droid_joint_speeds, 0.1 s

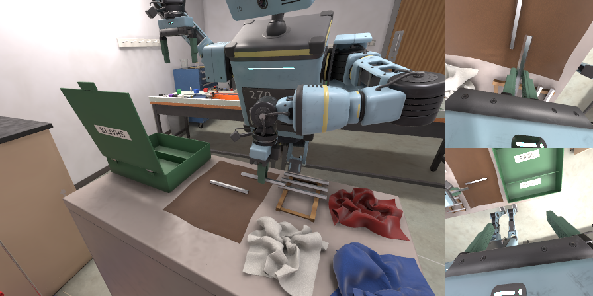R joints 19 134 38 119 141 -88 47, 338 -268 396, 0 0 -100, 0 -100 0, 110. L joints 108 26 -95 108 81 -84 -8, 437 73 59, 0 0 -100, -100 1 0, 13. Torso joints 417. Base. Camera 946 226 420, -78 -44 -44, -47 88 -5

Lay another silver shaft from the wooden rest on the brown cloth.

[0.02, 0.00, 0.01, -0.01, 0.01, -0.02, 0.00, 0.00, 0.09, -0.56, -0.08, -0.36, 0.09, 0.05, 0.21, 0.92, -0.006, 0.000, 0.000, 0.00]
